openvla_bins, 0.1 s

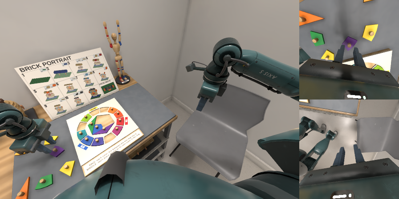R 205 21 448, 0 71 70, 51 -60 61, 28. L -416 196 467, 0 71 70, -11 -70 71, 28. Base. Camera 537, 0 -71 -71

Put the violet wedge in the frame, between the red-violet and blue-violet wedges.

128 128 128 128 128 128 65 128 130 130 128 128 128 65 128 128 128
